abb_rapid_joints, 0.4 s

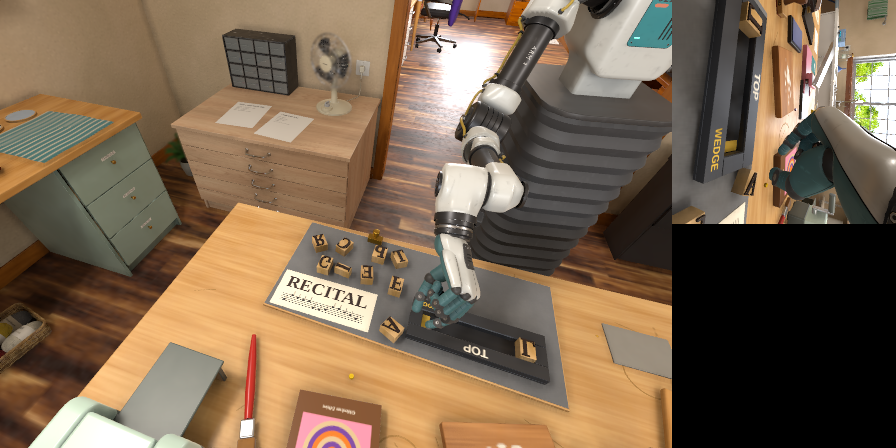R joints 26 22 76 22 -51 -58, 617 -433 81, 39 -52 -76, 79 62 -2, 9, tips 15 30 124, 15 64 125, 7 43 73, -9 40 65, -21 39 59. Torso joints 458. Base. Camera 908 -552 559, -70 -9 -70, -15 99 2
MoveAbsJ [25.6,21.6,76.2,21.9,-50.9,-58.3], vmax, fine, tool0;
g_MoveTo 8.7;
Set_thumb [14.8,29.8,124.2];
Set_index [15.1,63.7,125.4];
Set_middle [6.5,43.2,73.3];
Set_ring [-9.5,40.0,65.1];
Set_little [-21.4,38.6,59.0];
Set_torso [458.1];
Set_base [0.0,0.0,0.0];

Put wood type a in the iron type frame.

MoveAbsJ [25.5,22.5,76.1,23.9,-50.7,-59.9], vmax, fine, tool0;
g_MoveTo 14.8;
Set_thumb [14.8,21.2,124.3];
Set_index [15.0,72.1,125.5];
Set_middle [6.4,43.5,73.2];
Set_ring [-9.6,40.1,65.6];
Set_little [-21.1,38.9,59.6];
Set_base [0.0,-0.3,0.0];
